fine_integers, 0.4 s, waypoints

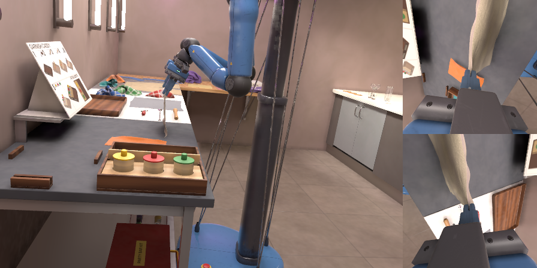R 384 -161 1051, 42 7 -91, 89 15 42, 2. L 349 46 1052, 42 7 -91, -89 -15 -42, 2. Base. Camera 120 1554 1286, 4 -97 -26, -99 -6 10
38431,-16119,105124,18175,21584,4759,208,34869,4616,105196,-21275,17913,-4001,218,0,0,0

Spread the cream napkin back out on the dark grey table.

41484,-15617,102006,18353,21780,4489,267,37955,5186,102057,-21469,18099,-3765,304,2,16,-4
